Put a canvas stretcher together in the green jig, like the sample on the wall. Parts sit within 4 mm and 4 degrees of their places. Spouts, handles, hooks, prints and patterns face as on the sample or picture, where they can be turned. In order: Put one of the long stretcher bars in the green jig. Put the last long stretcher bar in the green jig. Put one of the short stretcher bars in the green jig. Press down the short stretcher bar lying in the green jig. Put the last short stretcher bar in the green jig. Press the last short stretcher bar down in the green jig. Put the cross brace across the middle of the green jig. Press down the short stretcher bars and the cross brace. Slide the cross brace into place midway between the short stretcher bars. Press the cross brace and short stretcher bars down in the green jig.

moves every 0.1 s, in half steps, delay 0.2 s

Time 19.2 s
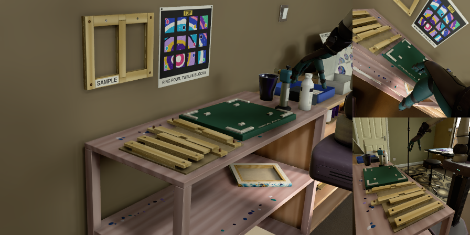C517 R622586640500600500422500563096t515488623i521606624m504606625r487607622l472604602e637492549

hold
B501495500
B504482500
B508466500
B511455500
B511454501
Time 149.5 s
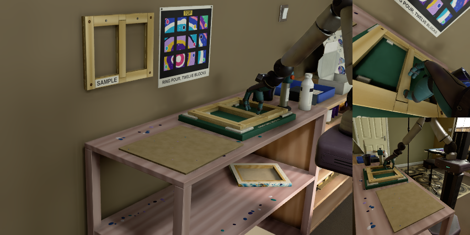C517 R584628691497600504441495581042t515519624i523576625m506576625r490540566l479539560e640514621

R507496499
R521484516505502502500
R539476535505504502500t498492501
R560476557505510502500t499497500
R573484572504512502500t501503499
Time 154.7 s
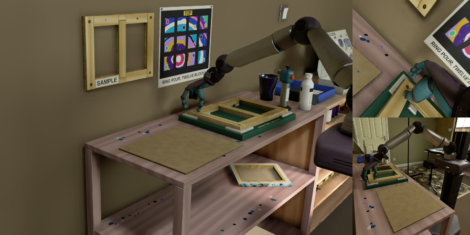C517 R520628692494600503412493548043t514517625i523576625m506576625r490540566l479539560e614539635

R503538497
hold
hold
R502544496t501502501
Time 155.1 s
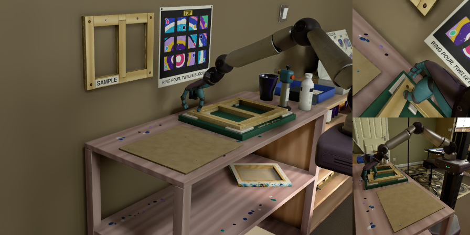C517 R520628692495600503412494548043t515517624i523576625m506576625r490540566l479539560e613540635

R502550496
R502552496
hold
hold
R503522497t502502501
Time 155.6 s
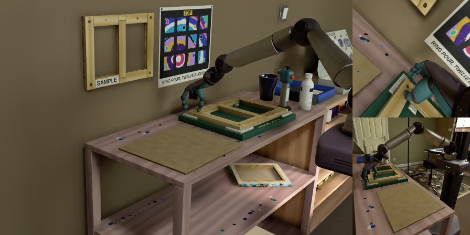C517 R520628692495600503412494548043t514517624i523576625m506576625r490540566l479539560e612540635

R503494497
R503472499t502502501
R504454500503498503500
R516442507503492503500t501500500
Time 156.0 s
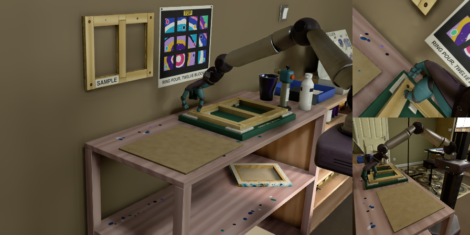C517 R520628692495600502412495548042t515519625i523576625m506576625r490540566l479539560e613539635

R534442517503482503500t499499500
R556448536501474503500
R573450548499466502500
R587452556500462500500
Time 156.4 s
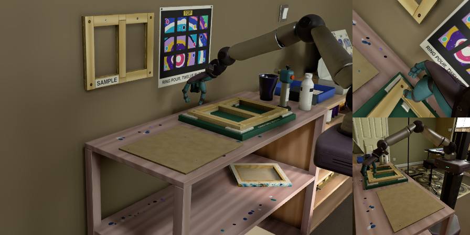C517 R524619695494600503409493540042t515519625i523576625m506576625r490540566l479539560e620537636

R593452561500460500500
R598454566500460500500
R600456566499462502500
R595460562499466502500
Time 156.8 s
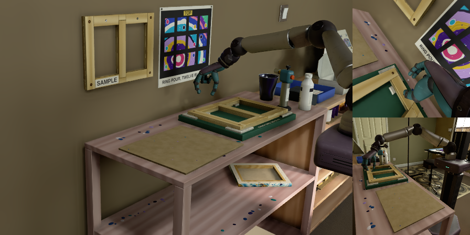C517 R538611705493600502402493520042t515519625i523576625m506576625r490540566l479539560e632544642

R586466554500470500500
R565474540500476500500
R547482527500484500500
R527490514500490500500
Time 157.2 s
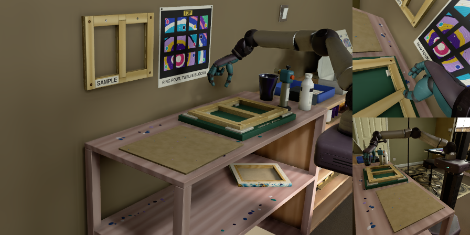C517 R552605714492600500400492502042t515519625i523576625m506576625r490540566l479539560e634551645

hold
hold
hold
hold
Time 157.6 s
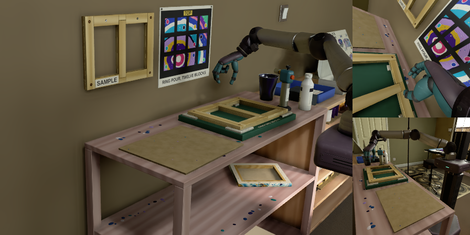C517 R556604717492600500400492497042t515519625i523576625m506576625r490540566l479539560e633553646

hold
hold
R500498496
R498498495
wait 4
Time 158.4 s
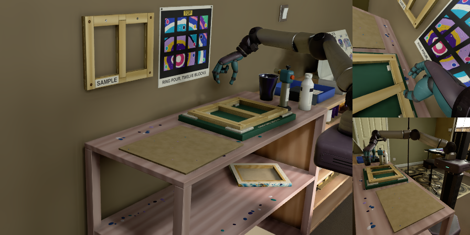C517 R555604716492600500400492497042t515519625i523576625m506576625r490540566l479539560e633553646

hold
hold
hold
hold
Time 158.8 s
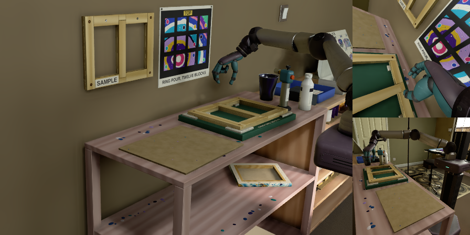C517 R555604716493600500400492497042t515519625i523576625m506576625r490540566l479539560e633553646

hold
hold
hold
hold
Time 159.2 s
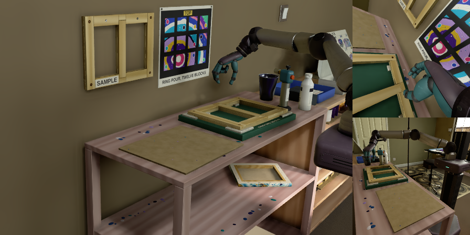C517 R555604716492600500400492497042t515519625i523576625m506576625r490540566l479539560e633553646

done
